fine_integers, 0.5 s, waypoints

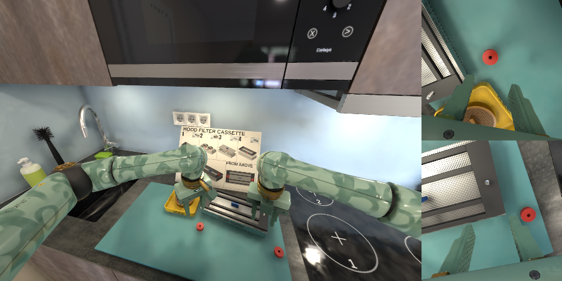R 469 -71 107, 0 -2 -100, -18 -98 2, 46. L 452 156 106, 0 0 -100, -70 71 0, 46. Base. Camera 141 22 538, 87 22 -45, 24 -97 0
46854,-7097,10671,31110,-2897,100,4603,45208,15603,10584,-11888,29048,-33,4595,0,0,0

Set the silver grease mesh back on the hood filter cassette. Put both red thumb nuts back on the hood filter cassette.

42977,-12571,9248,28740,12247,-65,4603,44519,13904,7882,-12763,28721,-140,4595,19,-20,2
